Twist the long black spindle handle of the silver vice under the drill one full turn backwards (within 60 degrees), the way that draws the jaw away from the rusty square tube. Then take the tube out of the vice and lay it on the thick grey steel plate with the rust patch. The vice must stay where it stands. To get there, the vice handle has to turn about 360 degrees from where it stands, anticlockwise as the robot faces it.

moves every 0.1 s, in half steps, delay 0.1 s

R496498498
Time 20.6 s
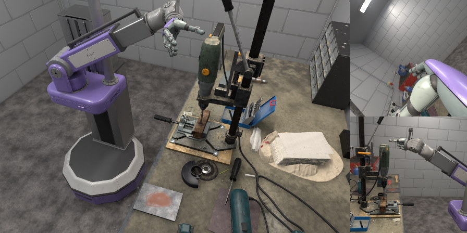C544 R512588429567499426426508433093t515490622i521603619m504605623r487605619l472601598e478601488

R488494496496498495500t500504500i500497501m500496500r500496500l500498501
R475484491490496490500t500507500i500494502m500493500r500493500l500495503
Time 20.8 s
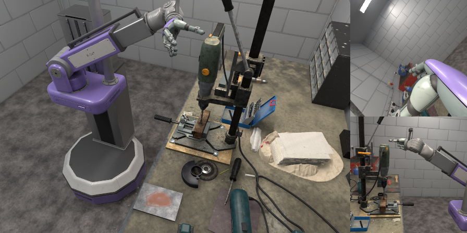C544 R512588428567499426426507433093t515490622i521603619m504605623r487605620l472601598e478601488

R455478478480494482500t500510500i500491503m500490500r500490500l500493504
R437478462471490478500t500510500i500490503m500489500r500490500l500493503
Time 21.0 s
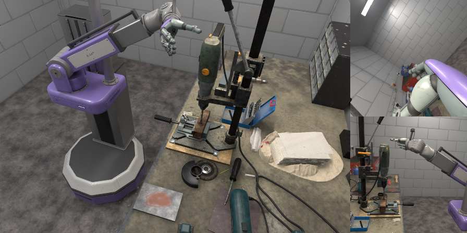C544 R509585427568492427428507431089t515496622i521599621m504600623r488600620l472598600e475602488

R427488436462486477500t500505500i500498500m500499500r500495500
R422504408455480478500t501516500i500493501m500496500r500496500l500497501
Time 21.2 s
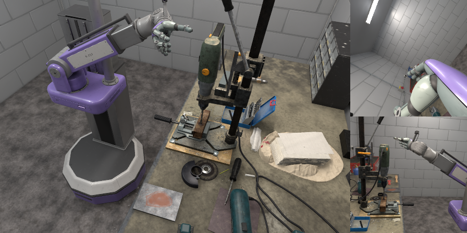C544 R503583423570478432431505428076t515502622i521593622m504593623r488593620l472593603e468606484

R433532392456472488500t500501500i500498501r500499500l500501500
R451558388466464504500t500502500i500497501m500498500r500498500l500501500
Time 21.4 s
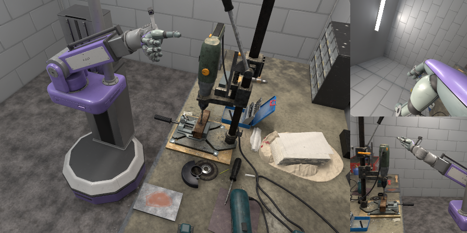C544 R495583413573462443437497422068t515509622i521590622m504593623r488592620l472592603e459614474

R469582393482460522500t499496500i500501500m500498500l501498501
R483598405494458533500m500499500
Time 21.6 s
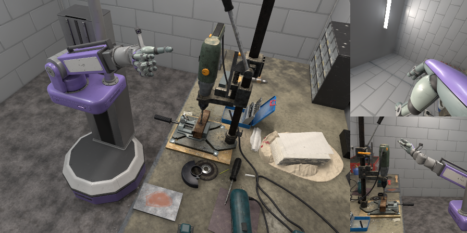C544 R492590402581460458449485415069t515507622i521590623m504591623r488591620l472593603e449625461

R493604428502454539500l500498501
R499604454506448544500
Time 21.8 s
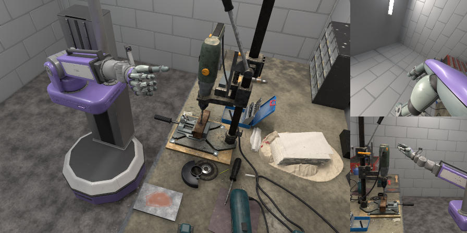C544 R491601393591470472465479409070t515506622i521590623m504590623r488590620l472591604e439632449

R501598485507444542500
R503596511511440540500i500499500
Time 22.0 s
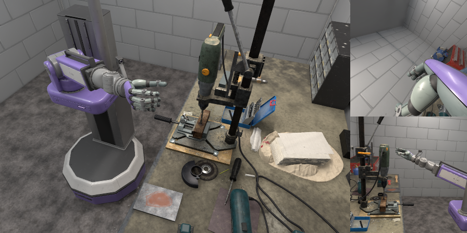C544 R492612390599486491488477403070t515506622i521590623m504590623r488590620l472590604e432635441

R504592531519442537500
R501590544529446538500
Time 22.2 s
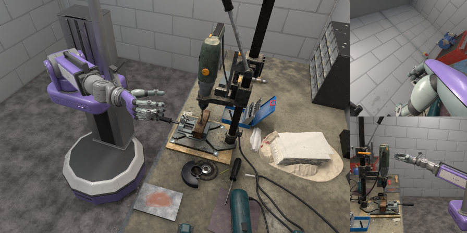C544 R492622393599499512512481402070t515506622i521590623m504590623r488590620l472590604e426638434

R498590546538454539500
R493594546545460542500
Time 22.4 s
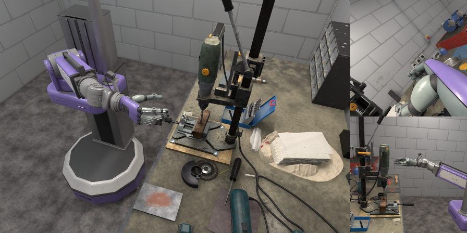C544 R493632399595509530531496405069t515506622i521589623m504590623r488590620l472590604e423639430

R491596547547466548500
R487598550548472551500
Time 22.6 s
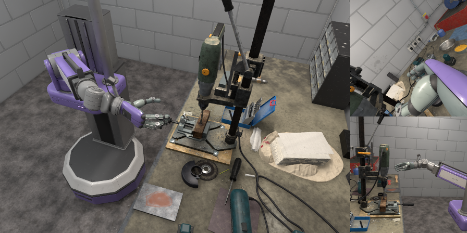C544 R492643404588516545542517411069t515506622i521589623m504590623r488590620l472590604e421640428

R484594551547478552500
R481594553546482554500
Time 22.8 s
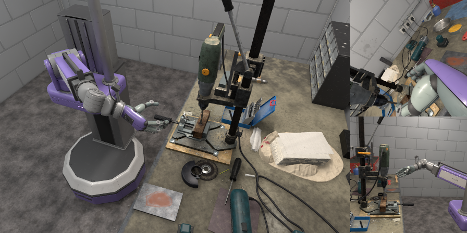C544 R490654410580522556545540420069t515506622i521589623m504590623r488590620l472590604e422640426

R480594555545484556500
R479594557544486558500
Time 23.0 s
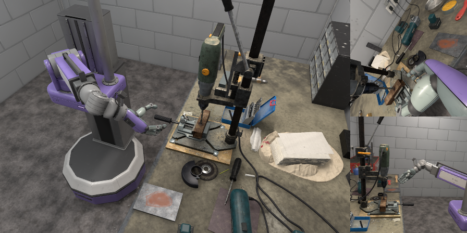C544 R488664416572526564540561431069t515506622i521589623m504590623r488590620l472590604e424641425

R479594561540488560500
R479592564538488561500
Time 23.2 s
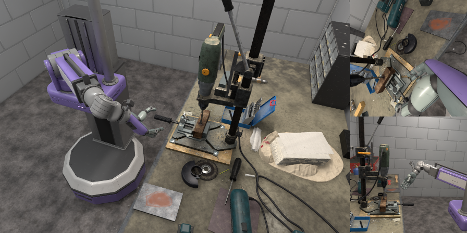C544 R485674422563529572528578444069t515506622i521589623m504590623r488590620l472590604e427644424

R481584560533490556500
R485576553526492548500
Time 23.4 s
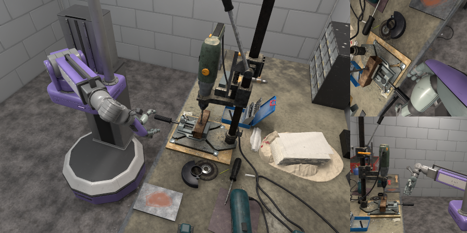C544 R483684429554531578512589457069t515506622i521589623m504590623r488590620l472590604e432647424

R490558544519492537500
R495540531513492527500
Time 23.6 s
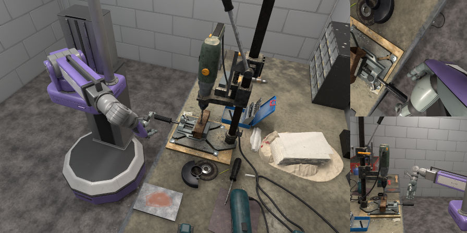C544 R481692435548532582498594465069t515506622i521589623m504590623r488590620l472590604e437652424

R498522517508496515500
R499508506502498505500
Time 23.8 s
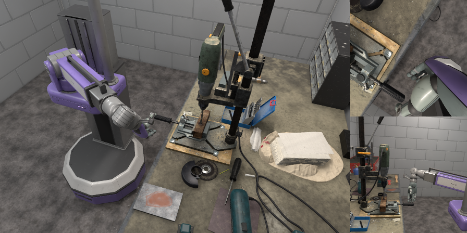C544 R480696438543532585491595469069t515506622i521589623m504590623r488590620l472590604e441655425

hold
hold
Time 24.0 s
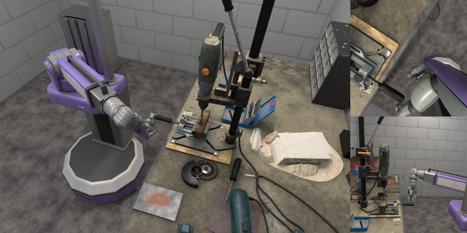C544 R480696438542532585490595470069t515506622i521589623m504590623r488590620l472590604e441656425

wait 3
R499496502
hold
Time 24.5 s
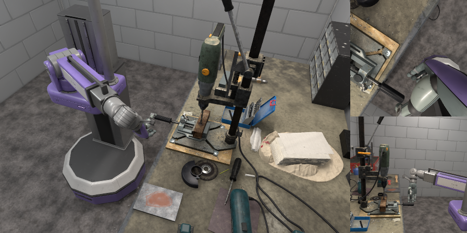C544 R480696438542532585490595469069t515506622i521589623m504590623r488590620l472590604e442656425

R497498501
hold
hold
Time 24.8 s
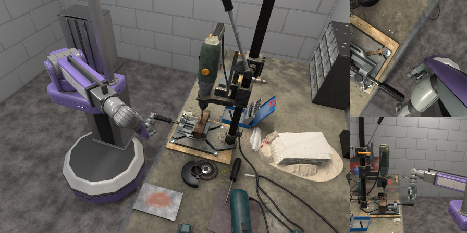C544 R480696438542532585490595469069t515506622i521589623m504590623r488590620l472590604e442655425

R505508512508500498500t500501500i500495501m500498500r500499500l500498501
R512520524522500493500t500505500i500491501m500495500r500495500l500495502
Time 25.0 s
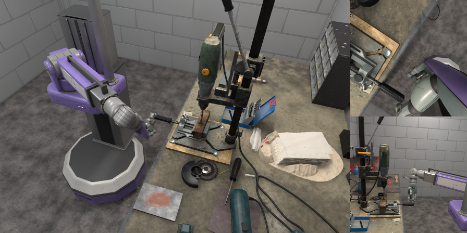C544 R480696438542532585490595470069t515506622i521589623m504590623r488590620l472590604e442655425

R517530536541500488500t500508500i500489500m500491500r500492500l500493502
R520532543556500480500t500510500i500492500m500490500r500490500l501491502
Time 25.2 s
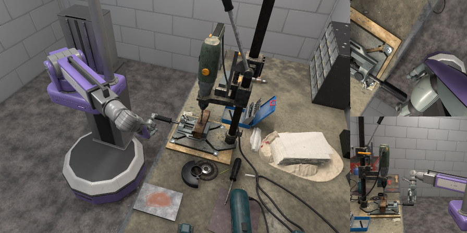C544 R482699442543521588493598480062t515508622i521583623m504587623r488587620l472587605e442659424

R519526542562500477500t500508500i500493500m500489500r500490500l501490502
R514518537564500478500t500506500i500493500m500489500r500489500l500492502
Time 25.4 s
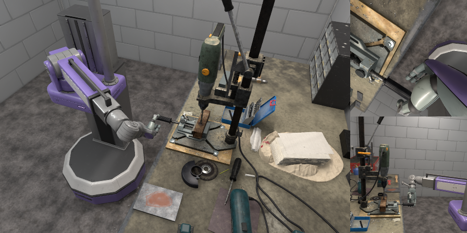C544 R485701447544499590500600501049t515515622i521577623m504580623r488581620l472581606e443669422

R511510526560500480500t500505500i500491500m500489500r500489500l500493501
R508506520555500482500t500506500i500491500m500489500r500489500l500492500
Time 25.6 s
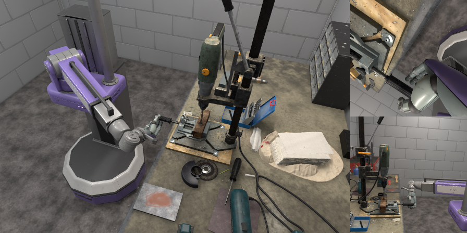C544 R486702450543475587508597524039t515518623i521573623m504573623r488574620l472576608e443680421

R503502511540500485500t500507500i500492500m500489500r500492500l500491500
R500502504525500491500t500508500i500492499m500494500r500494500l500495500
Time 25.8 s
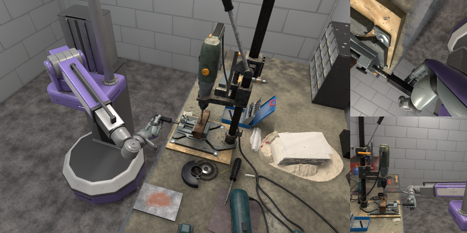C544 R487702452541457580514590542030t515522623i521567623m504566623r488567620l473570608e443690420

R499500502514500496500t500510499i500497499m500499499r500495500l500494500
Rt500506499i500499500
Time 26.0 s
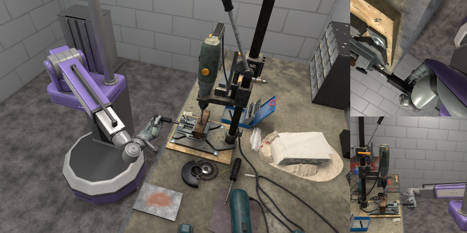C544 R487702452539450577516586548022t515527623i521563623m504563624r488564620l472567608e443696420

hold
Rt501511496i499493498m500494498r500496499l500496500
